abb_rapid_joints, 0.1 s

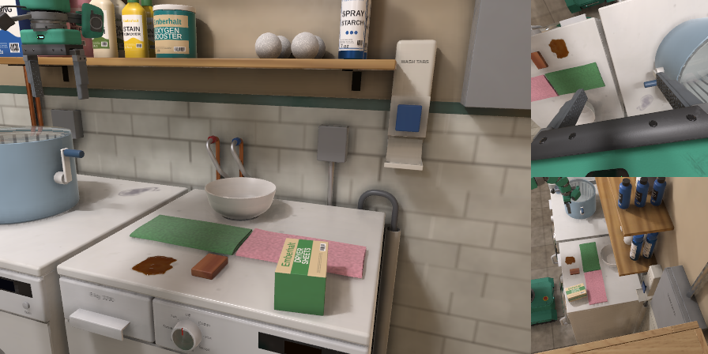R joints -13 8 -4 15 7 31 17, 540 173 324, 4 0 -100, 0 100 0, 110. Torso joints 308. Camera -92 -495 374, 91 31 -27, 33 -95 2
MoveAbsJ [-12.9,8.0,-4.1,15.2,6.7,30.9,16.9], vmax, fine, tool0;
g_MoveTo 110.0;
Set_torso [308.1];

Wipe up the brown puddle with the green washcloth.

MoveAbsJ [-11.4,6.3,-3.8,17.7,4.9,26.9,14.1], vmax, fine, tool0;
